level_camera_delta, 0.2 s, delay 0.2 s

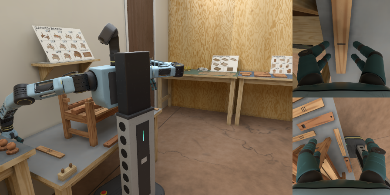R 13 357 1586, 0 100 0, 73 0 -69, 112, tips 19 -66 131, 19 66 131, -19 66 131, -19 -66 131. L -858 610 1034, 0 100 0, 47 0 88, 55, tips 18 35 131, 19 -36 131, -19 -36 131, -19 35 130. Base. Camera 648, -1 27 96, 100 3 0

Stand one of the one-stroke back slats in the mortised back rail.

R500500500t500500500i500500500m500500500r500500500 L500524500500500501501t500500500i500500500m500500500r500500500 B500500500
